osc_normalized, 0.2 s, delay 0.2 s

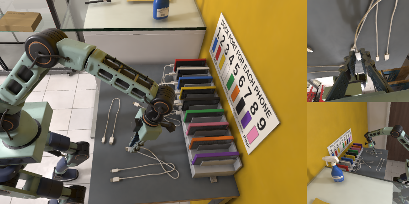R 492 -116 58, -34 -5 -94, 14 -99 0, 15. Base. Camera 503 -477 802, 9 61 -79, 99 -10 4

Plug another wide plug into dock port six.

[0.075, 0.051, 0.008, 0.000, 0.005, 0.335, 1.00, 0.000, 0.000, 0.000]
